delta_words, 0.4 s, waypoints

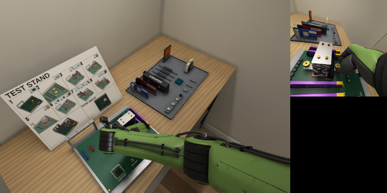R -45 673 334, -11 96 27, 90 -2 43, 3, tips 9 35 125, 19 60 125, 6 45 70, -10 41 63. Base. Camera 730, 0 78 63, 100 0 0

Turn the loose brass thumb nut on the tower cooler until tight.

R away 1 cw 1 open 5t507496500i496505501m500500499r500500500 B500500500
